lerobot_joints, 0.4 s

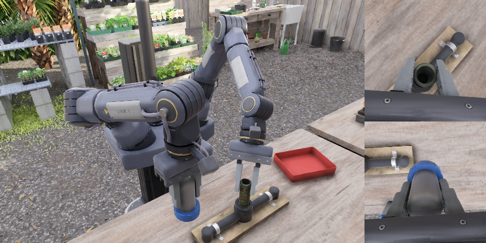R joints 17 54 64 49 -66 105 -159, 604 -226 218, 0 0 -100, 3 -100 0, 40. L joints -28 44 -13 84 25 29 125, 601 -42 131, 38 -49 -78, -79 -61 1, 29. Torso joints 501. Base. Camera 939 -419 622, -75 44 -49, 53 85 -5
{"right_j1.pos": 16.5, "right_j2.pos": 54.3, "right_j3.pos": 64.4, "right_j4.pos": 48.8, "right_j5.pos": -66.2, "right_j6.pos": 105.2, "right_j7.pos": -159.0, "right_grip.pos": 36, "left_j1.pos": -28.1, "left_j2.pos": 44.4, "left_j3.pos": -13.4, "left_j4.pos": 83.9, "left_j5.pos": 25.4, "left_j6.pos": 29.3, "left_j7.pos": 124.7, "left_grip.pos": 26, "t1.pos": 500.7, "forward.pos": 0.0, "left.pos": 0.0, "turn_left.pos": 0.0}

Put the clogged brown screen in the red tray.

{"right_j1.pos": 16.5, "right_j2.pos": 54.3, "right_j3.pos": 64.3, "right_j4.pos": 48.7, "right_j5.pos": -66.2, "right_j6.pos": 105.2, "right_j7.pos": -159.0, "right_grip.pos": 23, "left_j1.pos": -28.1, "left_j2.pos": 44.5, "left_j3.pos": -13.3, "left_j4.pos": 84.0, "left_j5.pos": 25.4, "left_j6.pos": 28.8, "left_j7.pos": 124.5, "left_grip.pos": 40, "t1.pos": 500.9, "forward.pos": 0.0, "left.pos": 0.0, "turn_left.pos": 0.0}
